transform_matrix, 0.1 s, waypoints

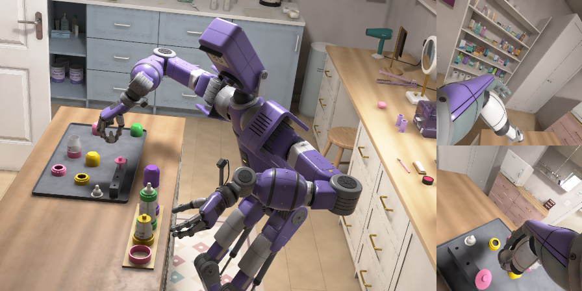R 448 -280 177, 0 0 -100, 98 -21 0, 21, tips 16 28 124, 24 62 125, 6 65 125, -10 43 56. L 512 380 257, 81 -40 -42, -44 -90 0, 80, tips 15 1 124, 24 -94 125, 6 -94 125, -10 -41 66. Base. Camera 1128 1507 1155, -48 -75 -46, -86 49 10
right matrix: 0.206 0.978 0.002 0.448 0.978 -0.206 -0.004 -0.280 -0.003 0.003 -1.000 0.177; gripper: 0.021; thumb: 0.016 0.028 0.124; index: 0.024 0.062 0.125; middle: 0.006 0.065 0.125; ring: -0.010 0.043 0.056
left matrix: 0.377 -0.443 0.813 0.512 -0.183 -0.896 -0.404 0.380 0.908 0.003 -0.419 0.257; gripper: 0.080; thumb: 0.015 0.001 0.124; index: 0.024 -0.094 0.125; middle: 0.006 -0.094 0.125; ring: -0.010 -0.041 0.066
base: 0.000 0.000 0.000

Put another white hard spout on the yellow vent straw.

right matrix: 0.049 0.999 0.003 0.459 0.999 -0.049 -0.002 -0.179 -0.001 0.003 -1.000 0.201; gripper: 0.006; thumb: 0.016 0.040 0.121; index: 0.023 0.058 0.124; middle: 0.006 0.057 0.123
left matrix: 0.376 -0.444 0.813 0.512 -0.183 -0.896 -0.405 0.381 0.908 0.004 -0.418 0.257; index: 0.024 -0.095 0.126; ring: -0.010 -0.040 0.066
base: 0.000 -0.001 0.000
